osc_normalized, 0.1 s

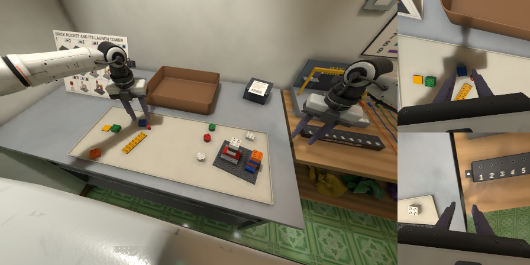R 549 -287 67, 0 0 -100, -29 -96 0, 48. L 503 374 56, 0 0 -100, 33 -94 0, 48. Base. Head 14 52. Camera 143 19 497, 60 15 -78, 25 -97 0

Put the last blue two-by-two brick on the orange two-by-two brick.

[0.000, 0.000, 0.000, 0.000, 0.000, 0.000, 0.24, 0.002, 0.007, -0.006, 0.000, 0.000, 0.000, 0.24, 0.000, 0.000, 0.000, 0.000, 0.000]
